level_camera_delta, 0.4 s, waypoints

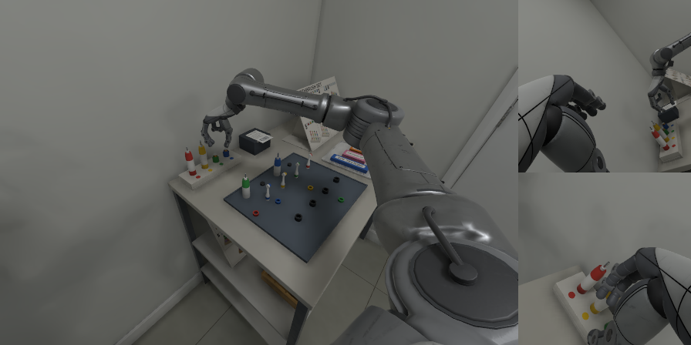R -143 362 647, -2 100 2, -97 -3 26, 40, tips 14 23 134, 26 79 135, 7 78 135, -11 44 71. L -459 180 221, 21 75 63, -29 66 -70, 104, tips 9 10 133, 25 -112 135, 6 -113 135, -11 -113 131. Base. Head -32 37. Camera 550, 0 61 80, 100 0 0

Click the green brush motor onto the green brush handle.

R593536423498500499501t500500500i500500500m499500500r500500500 L500500500500500500500t500500500i500500500m500500500 B500500500 E500500
